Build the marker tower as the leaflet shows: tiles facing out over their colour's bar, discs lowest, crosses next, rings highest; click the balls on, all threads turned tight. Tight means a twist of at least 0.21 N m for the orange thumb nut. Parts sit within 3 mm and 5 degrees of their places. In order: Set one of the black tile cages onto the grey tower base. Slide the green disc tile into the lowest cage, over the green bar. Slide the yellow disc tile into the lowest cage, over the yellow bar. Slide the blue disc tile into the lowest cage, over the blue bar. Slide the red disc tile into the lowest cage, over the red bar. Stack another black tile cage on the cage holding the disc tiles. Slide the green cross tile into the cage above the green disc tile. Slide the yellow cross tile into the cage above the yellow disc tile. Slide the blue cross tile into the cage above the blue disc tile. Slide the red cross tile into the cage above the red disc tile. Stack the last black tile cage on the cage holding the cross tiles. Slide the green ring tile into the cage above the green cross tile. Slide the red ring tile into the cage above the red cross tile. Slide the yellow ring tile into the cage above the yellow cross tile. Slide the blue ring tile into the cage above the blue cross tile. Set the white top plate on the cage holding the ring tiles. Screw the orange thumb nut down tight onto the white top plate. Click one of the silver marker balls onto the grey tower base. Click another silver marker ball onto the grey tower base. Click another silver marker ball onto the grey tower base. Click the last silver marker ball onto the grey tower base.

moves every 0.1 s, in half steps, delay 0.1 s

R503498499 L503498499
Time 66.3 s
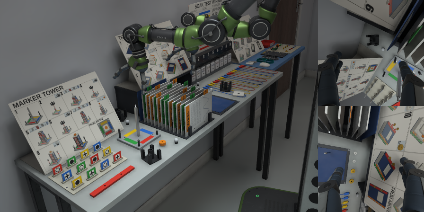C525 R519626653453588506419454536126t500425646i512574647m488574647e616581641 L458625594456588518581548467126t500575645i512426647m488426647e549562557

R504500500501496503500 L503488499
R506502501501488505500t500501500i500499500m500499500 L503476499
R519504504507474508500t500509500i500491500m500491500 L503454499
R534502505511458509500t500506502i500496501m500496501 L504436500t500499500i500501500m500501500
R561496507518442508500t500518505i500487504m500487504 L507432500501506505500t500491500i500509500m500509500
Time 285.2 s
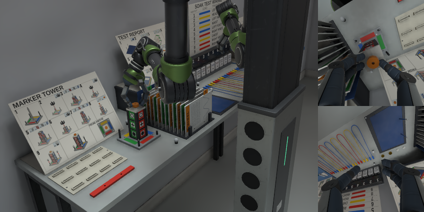C525 R580609655485595527413500451050t500466645i512533647m488533647e582587551 L466633561500600500406500466030t500525646i512478647m488478647e506586485

L462498506
L477498468
L500498444
L517500429
L525500429i500509499
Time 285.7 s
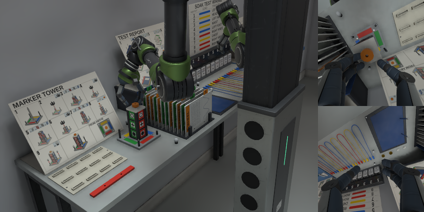C525 R580609656485595527413500451050t500466645i512533647m488533647e582587551 L463633558500600501406500466032t500523645i512470648m488477647e507587482

L534500453i500511498
L539502476i500506499m500507498
L524500518i500501500m500507498
L501500547i500498500m500502499
L484500564
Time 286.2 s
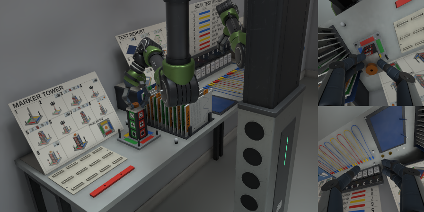C525 R580609655485595527413500451050t500466645i512533647m488533647e582587551 L468633555500600500406500467027t500523645i512479646m488479646e508587479

L480498560
L486496524
L496498475t500497499
L501498459t500499500
hold
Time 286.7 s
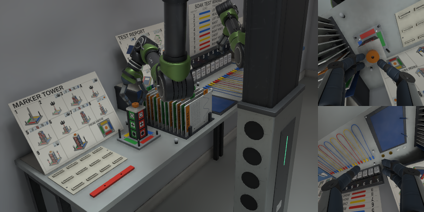C525 R580609656485595527413500451050t500466645i512533647m488533647e582587551 L465633559500600500406500467027t500523645i512478646m488479646e507586482

hold
hold
hold
L500500500
hold
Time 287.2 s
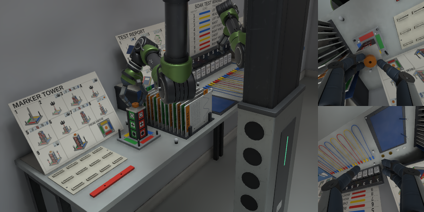C525 R580609655485595527413500451050t500466645i512533647m488533647e582587551 L465633558500600500406500467027t500523646i512478646m488479646e507587482

L492498507
L474498525
L470498520
L487498490i500503500
L504500456i500508499
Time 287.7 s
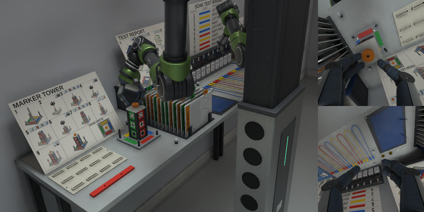C525 R580609655485595527413500451050t500466645i512533647m488533647e582587551 L462633561500600500406500467032t500523646i512470648m488479646e506586485

L516500436i500511498
L527500441i500512498
L539502460i500512498m500504500
L533500494i500503499m500509499
L513498533i500498500
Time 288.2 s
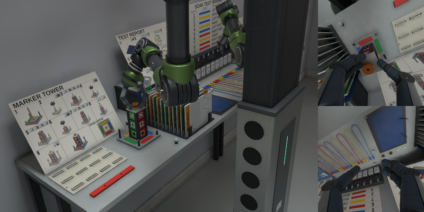C525 R580609655485595527413500451050t500466645i512533647m488533647e582587551 L468633553500600500406500467026t500523646i512482646m488477647e509587476

L492500558m500501500
L480500567
L473498556
L463498525
L469498487
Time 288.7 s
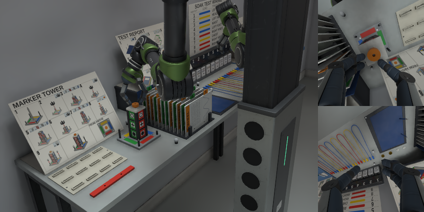C525 R580609656485595527413500451050t500466645i512533647m488533647e582587551 L463633564500600500406500467028t500523646i512479646m488479647e505586488

L489498455
L509498436
L520500424
L528502435i500510498
L539502460i500510498
